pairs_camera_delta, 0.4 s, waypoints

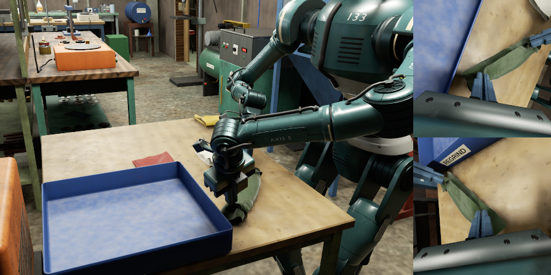R 108 89 1066, -16 95 -26, -49 15 86, 2. L 59 146 899, 8 70 71, 81 -46 36, 3. Base. Camera 518, 2 -93 -37

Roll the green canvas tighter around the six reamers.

R: position x=+0 y=+0 z=+0 grip=+2 | L: position x=+0 y=+0 z=+0 grip=+1 | base forward=+0 left=+0 turn_left=+0.0
